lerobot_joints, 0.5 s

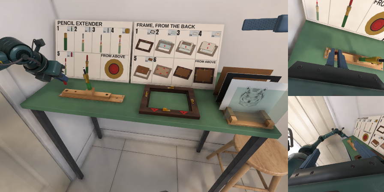R joints 53 32 4 110 -66 84 -7, 402 -157 342, 10 99 -7, 98 -11 -18, 110. L joints 86 72 -80 94 -106 62 25, 574 428 87, 61 1 -79, 1 -100 0, 10. Torso joints 248. Base. Camera 115 12 389, 78 11 -61, 14 -99 0
{"right_j1.pos": 52.6, "right_j2.pos": 31.7, "right_j3.pos": 3.6, "right_j4.pos": 110.2, "right_j5.pos": -65.8, "right_j6.pos": 84.4, "right_j7.pos": -6.7, "right_grip.pos": 100, "left_j1.pos": 86.4, "left_j2.pos": 72.4, "left_j3.pos": -80.2, "left_j4.pos": 94.2, "left_j5.pos": -105.8, "left_j6.pos": 61.7, "left_j7.pos": 25.3, "left_grip.pos": 9, "t1.pos": 247.5, "forward.pos": 0.0, "left.pos": 0.0, "turn_left.pos": 0.0}

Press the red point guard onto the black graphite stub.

{"right_j1.pos": 52.8, "right_j2.pos": 31.7, "right_j3.pos": 3.5, "right_j4.pos": 110.1, "right_j5.pos": -65.8, "right_j6.pos": 84.4, "right_j7.pos": -6.6, "right_grip.pos": 100, "left_j1.pos": 96.9, "left_j2.pos": 66.8, "left_j3.pos": -77.7, "left_j4.pos": 100.5, "left_j5.pos": -104.9, "left_j6.pos": 76.7, "left_j7.pos": 34.6, "left_grip.pos": 0, "t1.pos": 246.1, "forward.pos": 0.0, "left.pos": 0.0, "turn_left.pos": 0.0}
